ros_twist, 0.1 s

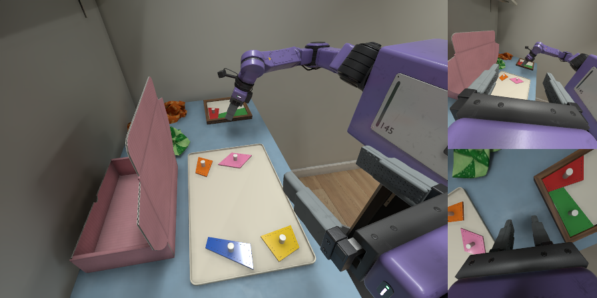R 408 -461 91, 36 -17 -92, -43 -90 0, 38. L 447 107 335, 5 -100 -7, -100 -5 5, 94. Base. Camera 602 233 516, -17 -74 -65, -96 27 -6

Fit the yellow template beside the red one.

right_twist: {linear: {x: 0.050, y: 0.228, z: 0.009}, angular: {x: 0.01, y: -0.03, z: 0.69}}
right_gripper: {position: 0.038}
left_twist: {linear: {x: 0.000, y: 0.000, z: 0.000}, angular: {x: 0.00, y: 0.00, z: 0.00}}
left_gripper: {position: 0.094}
cmd_vel: {linear: {x: 0.000, y: 0.000}, angular: {z: 0.00}}
